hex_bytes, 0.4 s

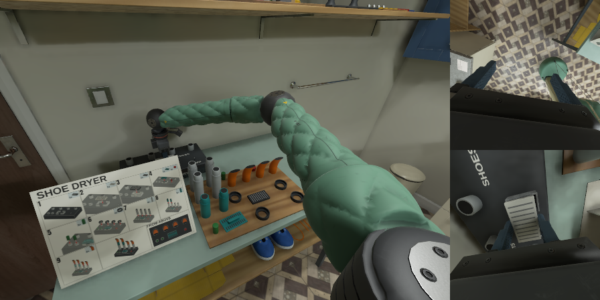R -286 548 766, 0 100 0, 44 0 -90, 49. L -832 123 -110, 0 100 0, 81 0 58, 110. Base. Head -35 33. Camera 663, 0 54 84, 100 -1 0

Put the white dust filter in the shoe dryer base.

7ED81F836800800800A8C800800800800800800000800800800800800
